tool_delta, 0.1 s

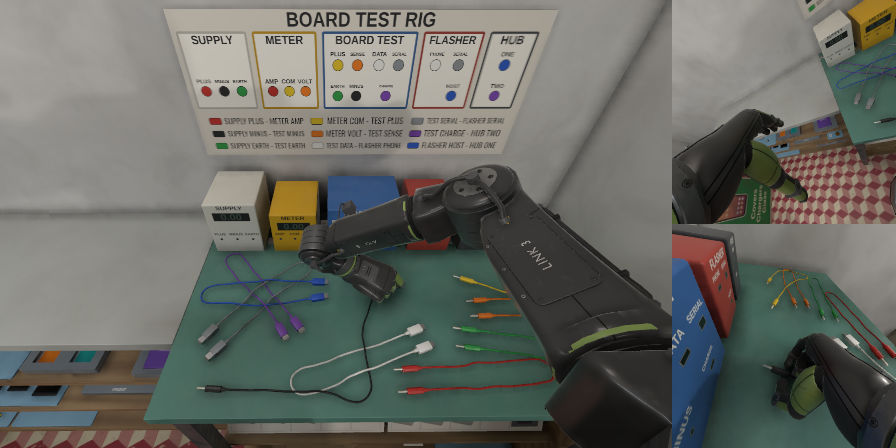R 105 590 452, 19 90 40, 91 0 -42, 9, tips 18 30 106, 18 65 107, 7 43 75, -10 40 66, -22 39 60. L -408 327 106, 1 100 0, 32 0 -95, 96, tips 15 12 123, 21 -106 124, 4 -106 125, -13 -107 122, -28 -104 102. Base. Head -19 42. Camera 586, 0 67 74, 100 0 0

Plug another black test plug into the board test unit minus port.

R498501503500500500497t499504501i500496501m500500500r500500501l500500500 L500499500500500500500 B500500500
